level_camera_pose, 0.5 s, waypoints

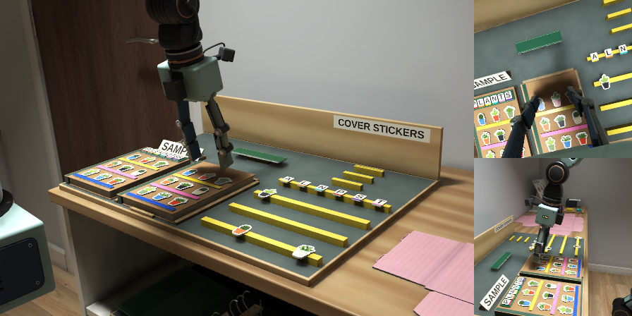R -72 325 972, 13 98 16, 75 0 -66, 70. Camera 400, -2 33 94, 100 6 0
R482581493513598516575500434070

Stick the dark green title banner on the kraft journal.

R504586519513598516575500434138
